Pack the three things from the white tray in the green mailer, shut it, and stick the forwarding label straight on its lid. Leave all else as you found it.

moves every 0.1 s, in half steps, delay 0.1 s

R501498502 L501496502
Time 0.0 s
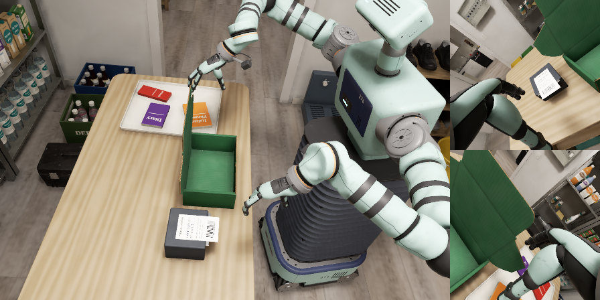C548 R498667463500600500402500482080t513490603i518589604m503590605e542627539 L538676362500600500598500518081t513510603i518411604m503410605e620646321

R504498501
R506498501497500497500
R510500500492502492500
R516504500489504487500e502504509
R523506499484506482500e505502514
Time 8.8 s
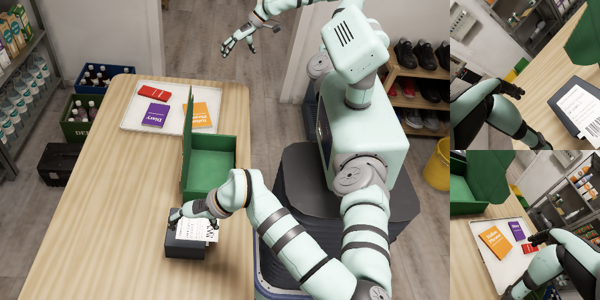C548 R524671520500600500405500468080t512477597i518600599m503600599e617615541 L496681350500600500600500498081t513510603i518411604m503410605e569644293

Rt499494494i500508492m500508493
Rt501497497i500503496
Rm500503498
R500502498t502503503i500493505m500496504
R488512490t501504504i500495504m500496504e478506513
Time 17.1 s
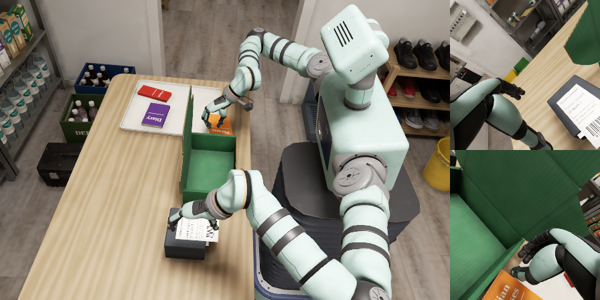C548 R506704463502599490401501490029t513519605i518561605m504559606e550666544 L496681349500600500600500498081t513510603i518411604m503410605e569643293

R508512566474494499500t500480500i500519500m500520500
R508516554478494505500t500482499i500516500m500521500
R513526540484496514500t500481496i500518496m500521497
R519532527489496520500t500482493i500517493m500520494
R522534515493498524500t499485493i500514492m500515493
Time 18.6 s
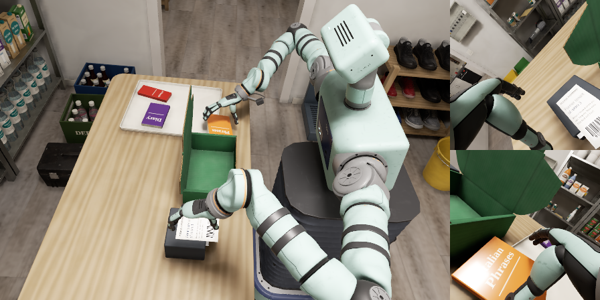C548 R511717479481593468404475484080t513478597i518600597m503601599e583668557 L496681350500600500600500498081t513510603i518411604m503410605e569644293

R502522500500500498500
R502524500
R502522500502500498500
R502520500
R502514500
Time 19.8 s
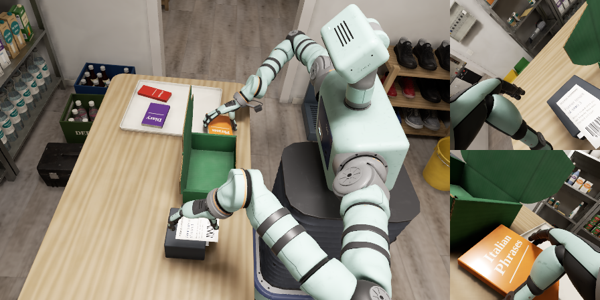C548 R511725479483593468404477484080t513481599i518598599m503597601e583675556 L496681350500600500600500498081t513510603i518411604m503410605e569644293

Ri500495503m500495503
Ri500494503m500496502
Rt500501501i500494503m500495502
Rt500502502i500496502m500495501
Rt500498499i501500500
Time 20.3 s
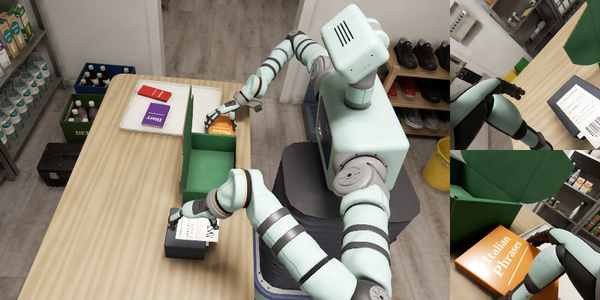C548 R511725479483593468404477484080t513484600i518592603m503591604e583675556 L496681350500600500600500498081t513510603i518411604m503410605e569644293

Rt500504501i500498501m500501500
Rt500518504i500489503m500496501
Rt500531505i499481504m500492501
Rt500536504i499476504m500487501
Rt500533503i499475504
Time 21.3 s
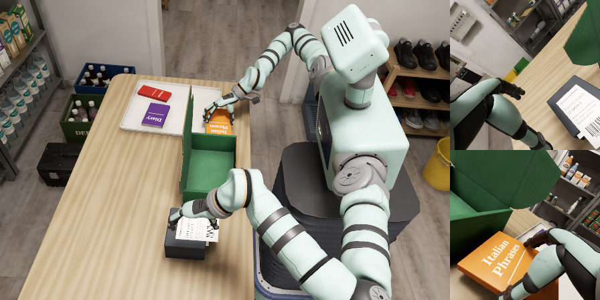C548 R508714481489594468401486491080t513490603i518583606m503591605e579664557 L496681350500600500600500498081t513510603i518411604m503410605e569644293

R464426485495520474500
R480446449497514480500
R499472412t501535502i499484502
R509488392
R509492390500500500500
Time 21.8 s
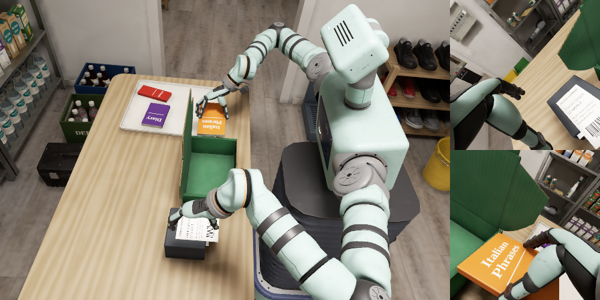C548 R504703465499594466400500502080t513489603i518582606m503590605e557669548 L496681350500600500600500498081t513510603i518411604m503410605e569644293

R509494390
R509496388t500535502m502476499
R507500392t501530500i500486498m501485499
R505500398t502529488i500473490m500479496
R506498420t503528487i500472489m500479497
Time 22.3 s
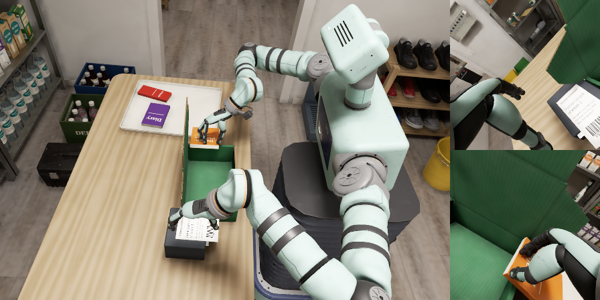C548 R505703438499594466400500502026t513526606i517561608m504568605e536676528 L496681349500600500600500498081t513510603i518411604m503410605e569643293

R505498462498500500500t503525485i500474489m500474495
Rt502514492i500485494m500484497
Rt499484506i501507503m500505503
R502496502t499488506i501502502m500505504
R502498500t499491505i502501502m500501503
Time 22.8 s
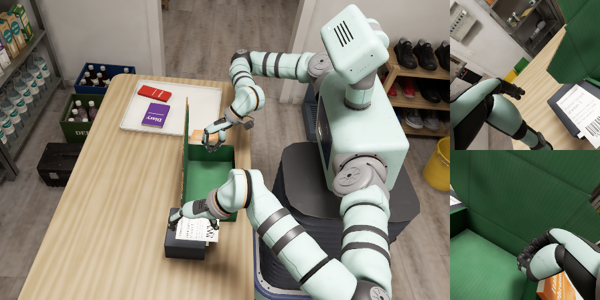C548 R505703430499594466400500502003t513534602i517549604m503550604e529678518 L496681350500600500600500498081t513510603i518411604m503410605e569643293

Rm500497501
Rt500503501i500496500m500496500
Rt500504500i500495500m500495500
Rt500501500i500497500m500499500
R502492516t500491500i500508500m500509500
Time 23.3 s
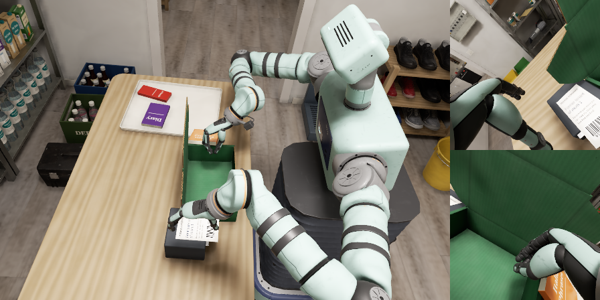C548 R505703430499594466400500502000t512533604i518545606m503545605e529678518 L496681349500600500600500498081t513510603i518411604m503410605e569643293

R501486534496502500500t500485500i500515500m500513500
R500484556494502498500t500481500i500520500m500516500
R500484576492502496500t500480500i500520500m500517500
R499488586492504496500t500480500i500520500m500520500
R497496590492504498500t500480500i500519500m500522500
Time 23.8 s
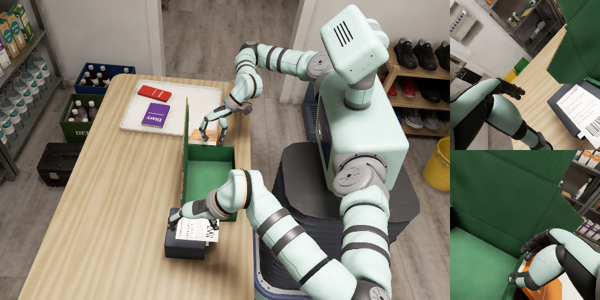C548 R505700443501592461400502504040t512513605i518566606m503564605e537675530 L496681349500600500600500498081t513510603i518411604m503410605e569643293

R497504588492502498500t501483500i500517499m500521500
R496508584492502498500t501481496i500518496m500520498
R488518564492504498500t501483494i500518493m500518495
R479532533494504498500t497486493i500513493m500514494
R476536509494502498500t499491495
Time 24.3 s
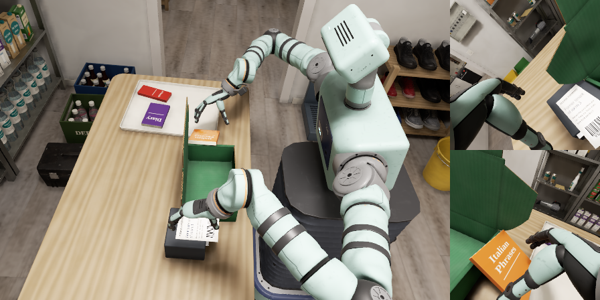C548 R502704464501589454400505506080t513485601i518595601m503594603e558671548 L496681350500600500600500498081t513510603i518411604m503410605e569643293

R478532493t500495497
R486518492498502500500
R496504496
Rt500501500
Rt500501500
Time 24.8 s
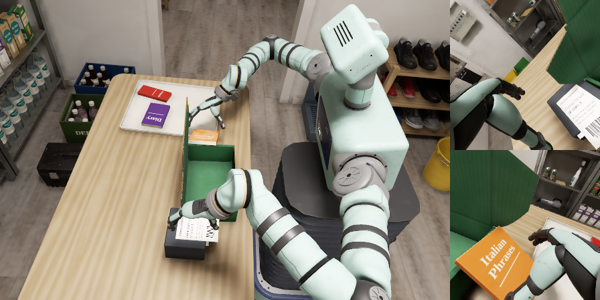C548 R498710463502588452400506507080t513478597i518599598m503600599e558677547 L496681349500600500600500498081t513510603i518411604m503410605e569643293

hold
R502504496
R502514490
R502520488
R502522486
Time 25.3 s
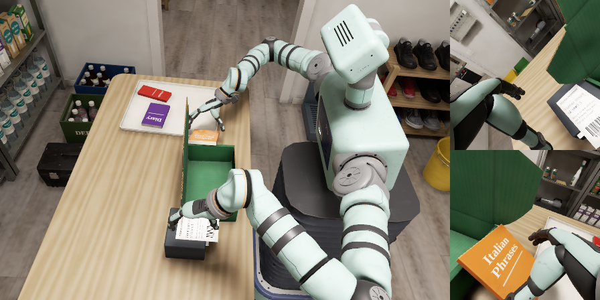C548 R498712461502588452400506507080t513480598i518599598m503600599e558679546 L496681349500600500600500498081t513510603i518411604m503410605e569643293

R502522486
R502520486
R502512492
hold
R502498500
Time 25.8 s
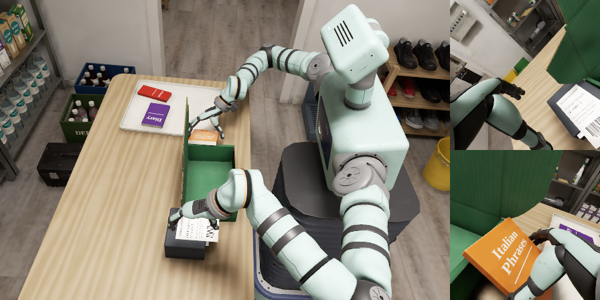C548 R498718458502588452400506507080t513480598i518599598m503600599e557684543 L496681349500600500600500498081t513510603i518411604m503410605e569643293

hold
Ri500501500m500498501
Rt500504502i500497502m500494503
hold
Rt500504502i500496503m500495503
Ri500496503m500496503
Rt500501501i500496503m500495503
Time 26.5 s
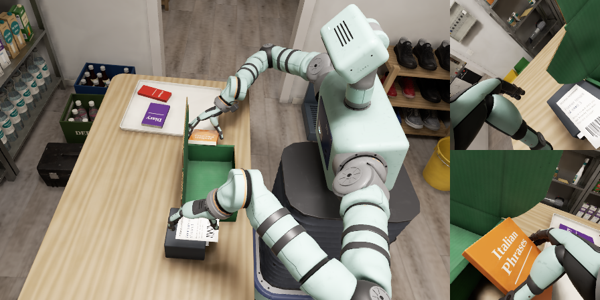C548 R498718458502588452400506507080t513483599i518597600m503595602e557684543 L496681349500600500600500498081t513510603i518411604m503410605e569643293

Rt500501501i500498501m500495502
Rt500502501m500494501
Rt500503502m500499500
Rt500501500i500496501
Rt500508502i500491503m501496501
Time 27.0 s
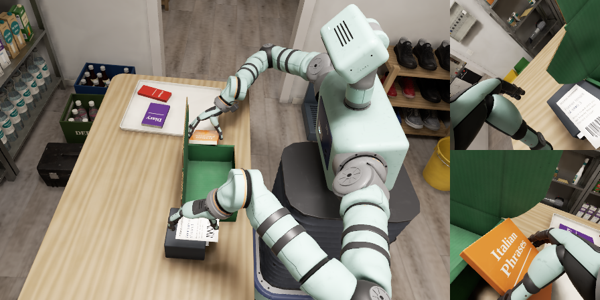C548 R498718458502588452400506507080t513484601i518594601m503591604e557684543 L496681349500600500600500498081t513510603i518411604m503410605e569643293

Rt500517503i499486504m501492501
Rt500520504i499486504m500491501
R504490500506498502500i499486504m500491501
R508480498514496502500
R510474498518496503500
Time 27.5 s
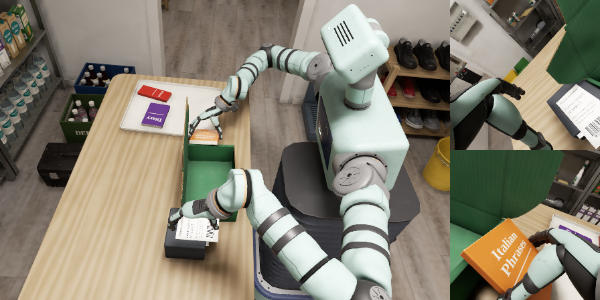C548 R499717458501589455400505507080t513488602i518592603m503590605e556684543 L496681350500600500600500498081t513510603i518411604m503410605e569643293

R512472498520496501500
R510478500514498500500
hold
hold
R506486494512496500500
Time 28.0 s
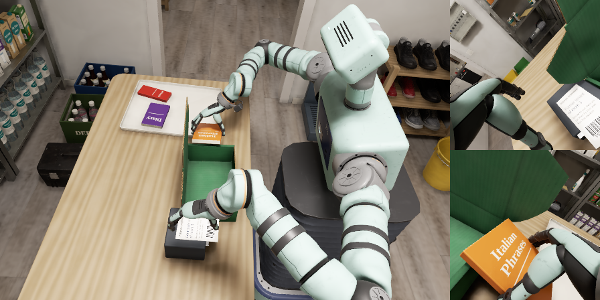C548 R500713458501594465400503505080t513488602i518592603m503590605e552679542 L496681349500600500600500498081t513510603i518411604m503410605e569643293

R510474488524494503500
R511466482532492503500
R513466474534492503500
R513472456530492503500
R510478434522494503500
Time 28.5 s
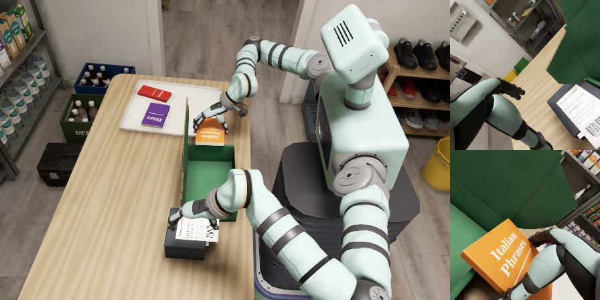C548 R503706454501599489400501500080t513488602i518592603m503590605e540673534 L496681349500600500600500498081t513510603i518411604m503410605e569643293

R508486420514496500500
R509492414508498500500
R507496412504500500500e453496405
R507496412502500500500e465500407
R507498414
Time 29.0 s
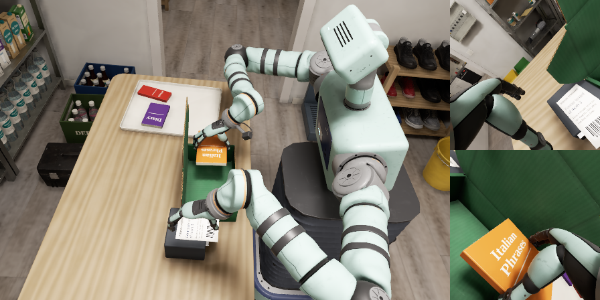C548 R504705432501600500400501497080t513488602i518592603m503590605e523668509 L496681349500600500600500498081t513510603i518411604m503410605e569643293

R504496418
R506498434
R505498454
R503496478t499516503i500486504m500490501
hold
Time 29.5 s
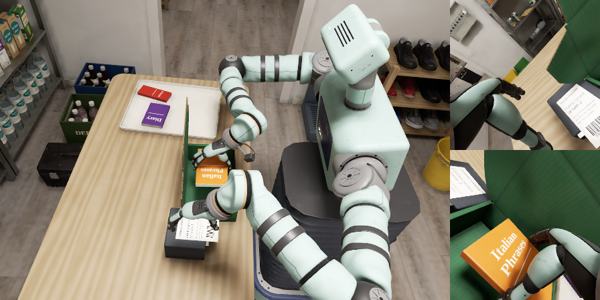C548 R505705413500600501400500497080t513488602i518592603m503590605e518666489 L496681349500600500600500498081t513510603i518411604m503410605e569643293

hold
hold
hold
hold
R502516502
R502538502
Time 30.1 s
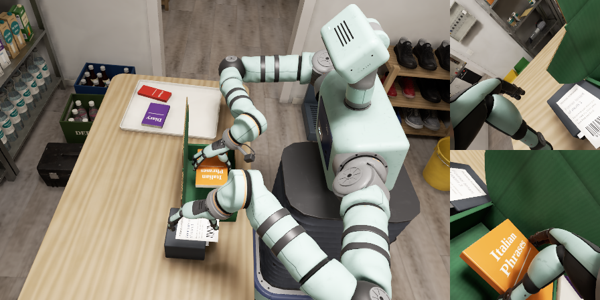C548 R505705413500600500400500497080t513488602i518592603m503590605e518666488 L496681349500600500600500498081t513510603i518411604m503410605e569643293

R502558502e512560502
R504572502e516568502
R504564502
R502550502
R502536502
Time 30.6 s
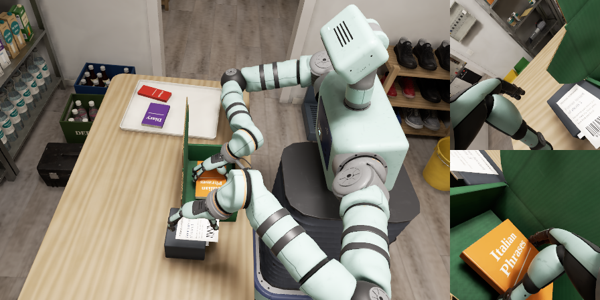C548 R505721413500600500400500497080t513487602i518592603m503590605e521679488 L496681349500600500600500498081t513510603i518411604m503410605e569643293

R504526502
R504512502
hold
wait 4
R502494502
hold
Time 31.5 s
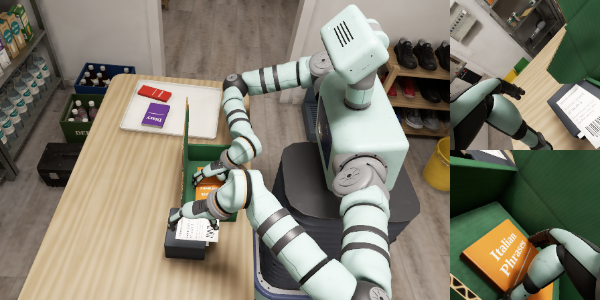C548 R505728413500600500400500497080t513487602i518592603m503590605e523684489 L496681349500600500600500498081t513510603i518411604m503410605e569643293

R502496502
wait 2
Rt500508502i500493502m500495501
Rt501500500i500499500m500500501
Rt500499499i500501499m500501499
Rt500498499i500501499m500501499
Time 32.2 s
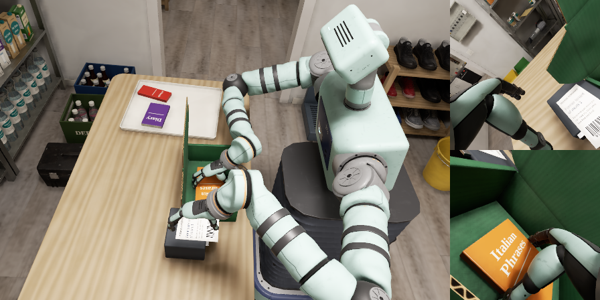C548 R505728413500600500400500497080t513487602i518593602m503591605e523684489 L496681349500600500600500498081t513510603i518411604m503410605e569643293

Rt499498499i500502499m500502498
Rt497497498i500503498m500503498
Rt500498499
Ri500502499m500504498
Rt501499500
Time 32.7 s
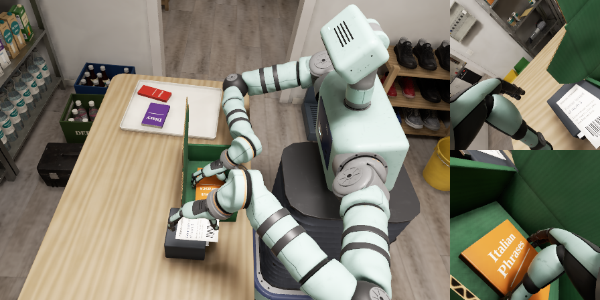C548 R505728413500600500400500497080t511483599i518595600m503594603e523684489 L496681349500600500600500498081t513510603i518411604m503410605e569643293

hold
R502486502t500499500
R502466502
R501452518500498500500
R501448546
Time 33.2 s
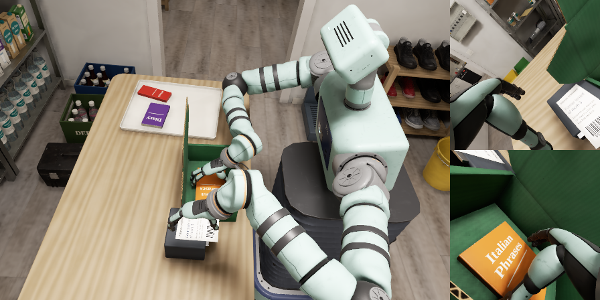C548 R505725413500600500400500497080t513482599i518597600m503597601e522682489 L496681349500600500600500498081t513510603i518411604m503410605e569643293

R500454568500498500500
R500470582500498500500
R500484582
R500492572
R500496558
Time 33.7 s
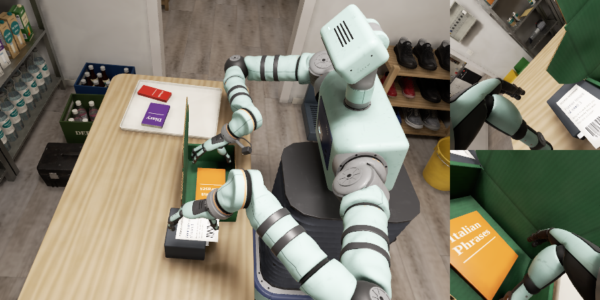C548 R504715431500600499400500495080t513482599i518597600m503597601e524676507 L496681349500600500600500498081t513510603i518411604m503410605e569643293

R505498544
R507498536
R505498534
R505498536
R507498536
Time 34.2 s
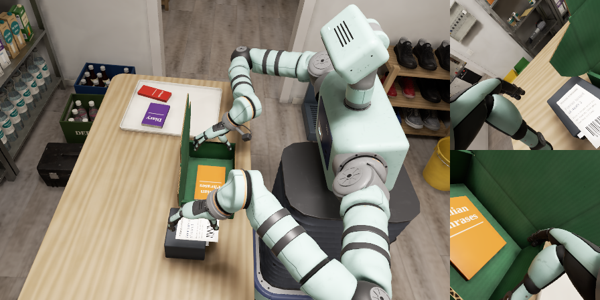C548 R505715443500600500400500495080t513482599i518597600m504597601e530675520 L496681349500600500600500498081t513510603i518411604m503410605e569643293

R507496534
R505494530
R503486520m500501499
R502468504t499500499
R502456496
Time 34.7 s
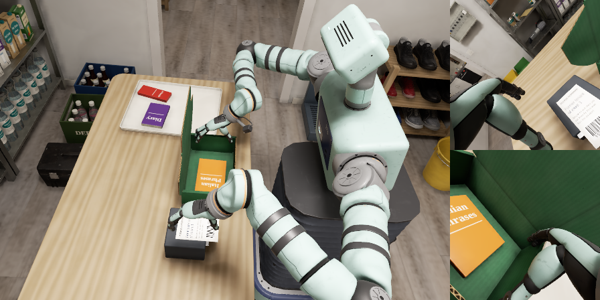C548 R506714451500600500400500495080t513482599i518597600m503597601e534673527 L496681349500600500600500498081t513510603i518411604m503410605e569643293

R500452498
R500462500m500499501
R502480500
hold
hold
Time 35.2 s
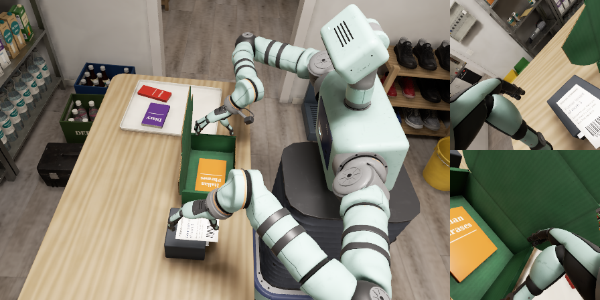C548 R506705450500600500400500495080t512482599i518597600m503598601e532665527 L496681349500600500600500498081t513510603i518411604m503410605e569643293

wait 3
R502498500
hold
hold
R501498520t500501501i499497501m500497501
R501496544500502500500i499498501m500499500
R500494570500504500500t500507503i499494502m500497501
R499492590500506502500t500502502i500499501m500499501
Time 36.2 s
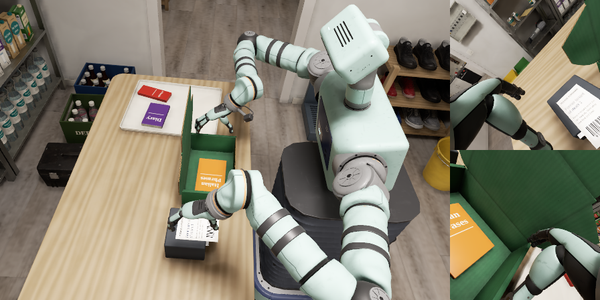C548 R505705457500600500400500496080t512483599i518595601m503595602e539664534 L496681349500600500600500498081t513510603i518411604m503410605e569643293

R499492602500506500500t500505502i500497501m500498501
R497492606500506500500t501498500i500502500m500500501
R491494604500506500500t501499499
R481496599500508500500
R455498585502508500500
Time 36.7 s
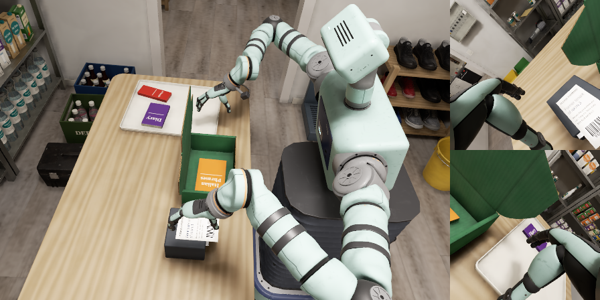C548 R503704484500600499400500502080t513485601i517594602m503595603e563655552 L496681350500600500600500498081t513510603i518411604m503410605e569643293

R430500566502508500500
R411506537500508500500
R400508515500508502500
R398508505502508502500
R398508501502508502500
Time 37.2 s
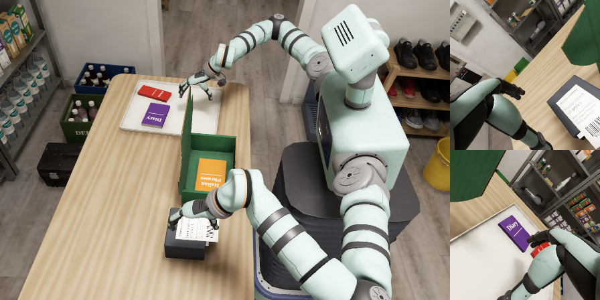C548 R481705497500600500400500509080t513485600i517594602m503595603e555661548 L496681350500600500600500498081t513510603i518411604m503410605e569643293

R398510495500506502500
R398514491500504502500
R406524487
R422532484
R456536487
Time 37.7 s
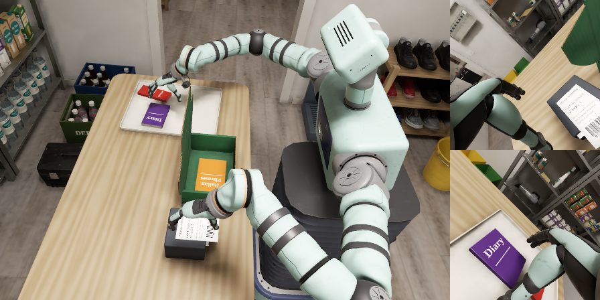C548 R456710497501600499401501513080t513485600i517594602m503595603e541668536 L496681350500600500600500498081t513510603i518411604m503410605e569643293

R486534492
R500520496
hold
hold
R502498498
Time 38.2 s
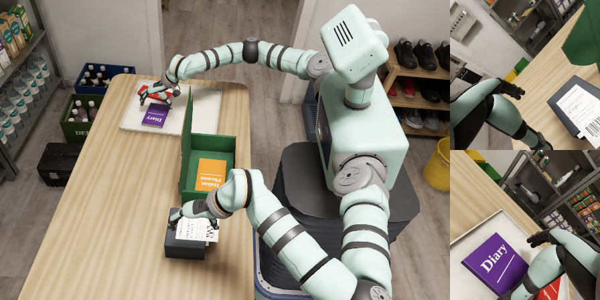C548 R450717495500600500401500513080t513485600i517594602m503595603e537673531 L496681350500600500600500498081t513510603i518411604m503410605e569643293

hold
hold
R502510500
R500524498
R500532498
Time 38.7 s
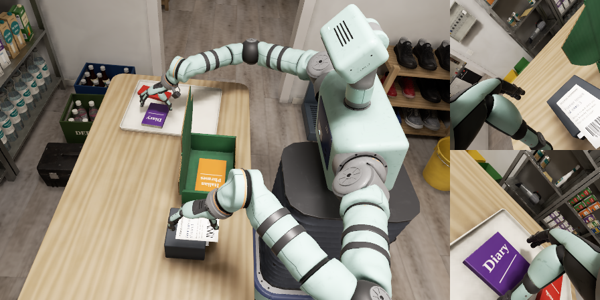C548 R450719495500600500401500513080t513485600i517594602m503595603e537673531 L496681349500600500600500498081t513510603i518411604m503410605e569643293

R500532498
R502528498
R504522500
R504512502
R502502500
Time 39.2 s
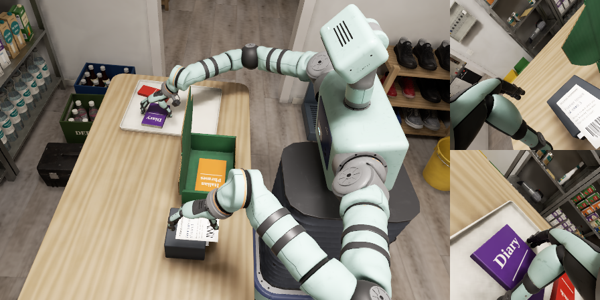C548 R449727495500600500401500513080t513485600i517594602m503595603e538678529 L496681349500600500600500498081t513510603i518411604m503410605e569643293

hold
hold
Rt499501501i500495502m500496501
Rt499503502i500493503m500494502
hold
Rt500504502m500496501
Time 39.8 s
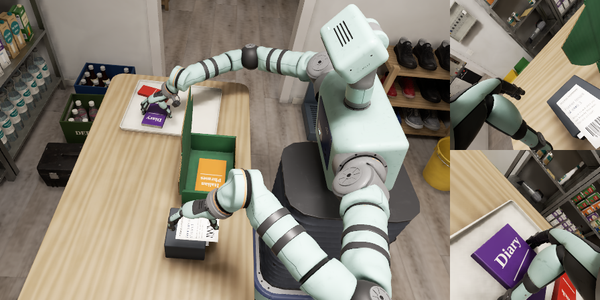C548 R449728495500600500401500513080t512486602i517589604m504590605e538678529 L496681349500600500600500498081t513510603i518411604m503410605e569643293

R502496500t500504502i500498501m500496501
Rt500504502m500494500
Rt500504501i500495501
Rt500504501i500494501m500495500
Rt500503501m500495500
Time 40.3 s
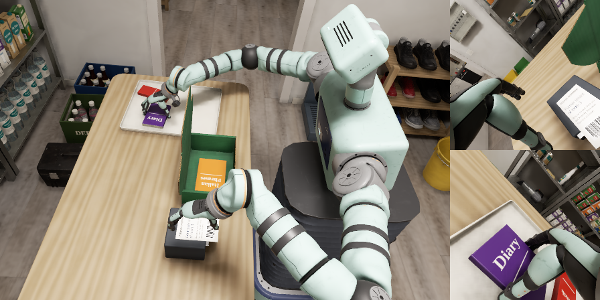C548 R449728495500600500401500513079t512492604i517583605m504583605e537678529 L496681349500600500600500498081t513510603i518411604m503410605e569643293

Ri500501500m500494500
Rt500512502i500496501m500498500
Rt501521503i500490502m500496501
R502494500t501528502i500485501m500493500
R502484500t501525502i500485502m500491500
R502474500m500490500
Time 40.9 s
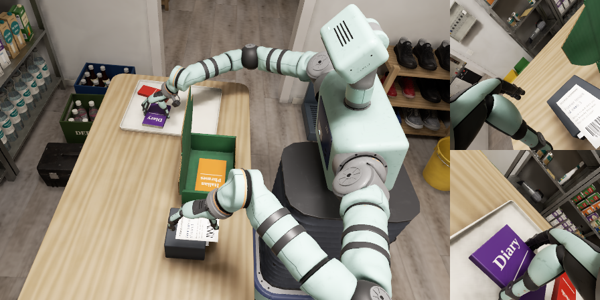C548 R449727495500600500401500513075t513495605i517583606m504583605e537678529 L496681349500600500600500498081t513510603i518411604m503410605e569643293

R502470502
R502472502t500523502i500484502
R504480500
hold
hold
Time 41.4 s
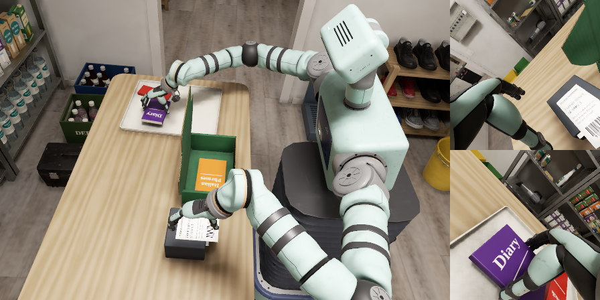C548 R449722495500600500401500513075t513495605i518583606m504583605e537675530 L496681349500600500600500498081t513510603i518411604m503410605e569643293

hold
R510480504
R524460509
R546448511
R566444510
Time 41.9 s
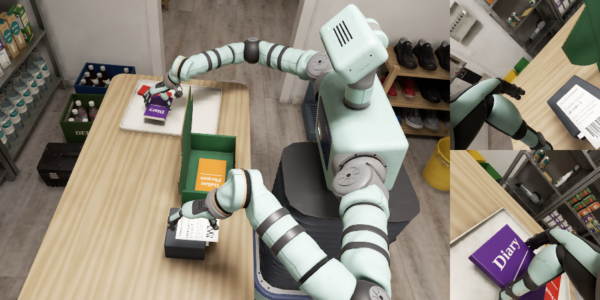C548 R453716496499600500401499513075t513495605i518583606m504583605e539673533 L496681349500600500600500498081t513510603i518411604m503410605e569643293

R586456507500498498500
R600472501500496498500
R606480499500496498500
R608480499500496498500
R608480495498496498500
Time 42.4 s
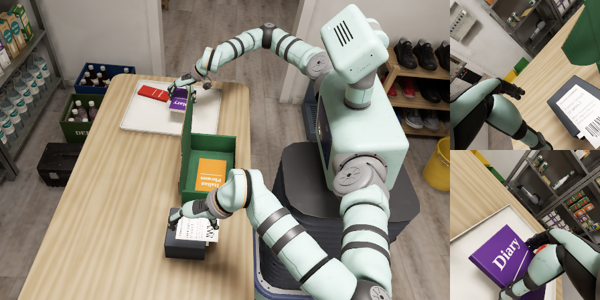C548 R478707497499600500401499511075t513495605i518583606m504583605e553665546 L496681350500600500600500498081t513510603i518411604m503410605e569643293

R606482487498496498500
R595484467500496498500
R578488440500496498500
R549492415500496498500
R523494399
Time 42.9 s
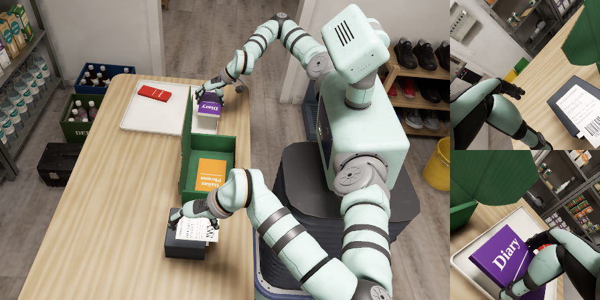C548 R502704487499600500400499507075t512495605i518583606m504583605e563657552 L496681350500600500600500498081t513510603i518411604m503410605e569643293

R509496392500498498500
R507496392498496498500
R507496392
R507494392500498500500
R507496394
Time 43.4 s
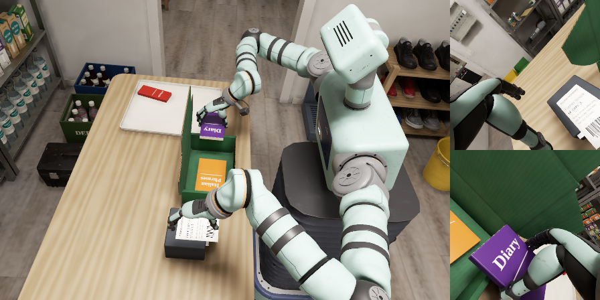C548 R504704454500600500400500505075t512495605i518583606m504583605e533664528 L496681349500600500600500498081t513510603i518411604m503410605e569643293

R505496396498498500500
R505496398498496500500
R505496406
R504496430
R505496454e487506454
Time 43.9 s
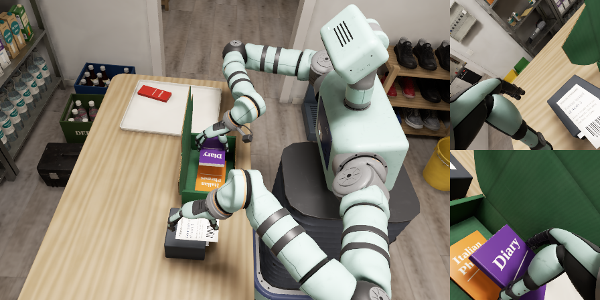C548 R505704428500600501400500503075t512495605i518583606m504583605e520661502 L496681349500600500600500498081t513510603i518411604m503410605e569643293

R505496478
hold
hold
hold
hold
